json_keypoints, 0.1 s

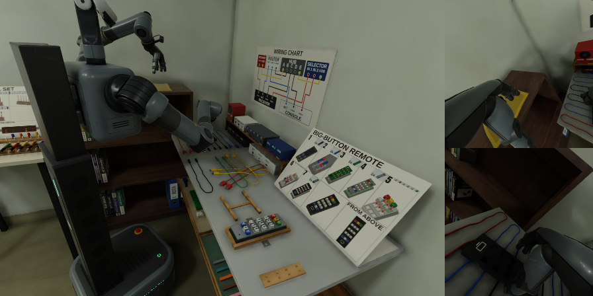R 593 24 43, -1 -1 -100, 28 96 -1, 68, tips 17 4 124, 27 88 125, 6 89 125, -13 40 67. L 429 216 410, 0 0 -100, -82 -57 0, 96, tips 17 13 122, 29 -106 123, 6 -107 125, -18 -107 121. Camera -233 -870 555, 67 59 -44, 68 -73 6
{"right": {"points": [593.6, 25.1, 163.0, 580.7, -17.7, 43.3, 605.1, 66.4, 42.7], "thumb": [16.9, 4.4, 124.0], "index": [27.3, 88.1, 124.8], "middle": [5.6, 88.8, 124.6], "ring": [-13.1, 40.2, 67.0]}, "left": {"points": [428.8, 216.6, 530.2, 380.9, 183.6, 410.3, 476.4, 249.4, 410.1], "thumb": [16.9, 12.6, 122.0], "index": [29.1, -106.0, 123.5], "middle": [5.6, -106.9, 124.6], "ring": [-18.0, -107.0, 121.0]}}

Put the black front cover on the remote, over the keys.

{"right": {"points": [593.2, 23.5, 161.2, 580.8, -18.7, 41.3, 605.4, 65.2, 41.1], "thumb": [16.8, 4.8, 124.0], "index": [27.4, 87.4, 124.8], "middle": [5.6, 89.0, 124.6], "ring": [-13.1, 40.2, 66.6]}, "left": {"points": [428.6, 216.0, 530.4, 380.7, 183.1, 410.5, 476.2, 248.8, 410.4]}}
